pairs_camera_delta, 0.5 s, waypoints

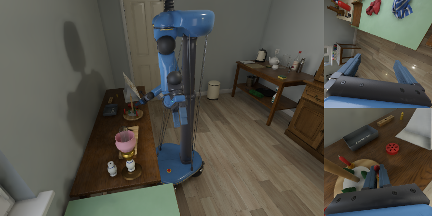R -269 -41 1720, -72 38 59, 39 -48 78, 13. L 85 72 742, 11 97 -21, -20 23 95, 94. Base. Camera 1668, -5 -86 -50

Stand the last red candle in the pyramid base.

R: position x=+1 y=+16 z=+10 rotation rx=+0.0 ry=+0.0 rz=-0.1 grip=-5 | L: position x=+0 y=+0 z=+0 | base forward=+0 left=+0 turn_left=+0.0
